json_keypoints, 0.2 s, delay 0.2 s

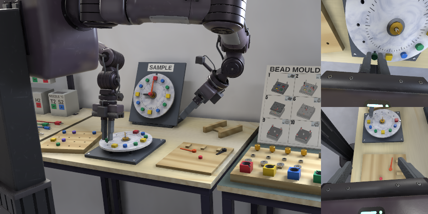R 410 -189 189, -28 64 -72, 92 40 0, 110. L 276 108 69, -21 -7 -98, 32 -95 0, 14. Base. Camera -530 -1083 571, 65 71 -27, 73 -68 -7
{"right": {"points": [443.8, -265.7, 274.6, 350.9, -214.6, 188.7, 470.0, -163.3, 188.5]}, "left": {"points": [301.2, 116.7, 186.2, 281.7, 92.0, 69.2, 270.6, 124.5, 69.2]}, "base": [0.0, 0.0, 0.000]}

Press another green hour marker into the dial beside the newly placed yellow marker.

{"left": {"points": [300.2, 116.0, 179.2, 278.3, 98.1, 62.2, 271.9, 117.1, 62.2]}, "base": [0.1, 0.0, 0.000]}
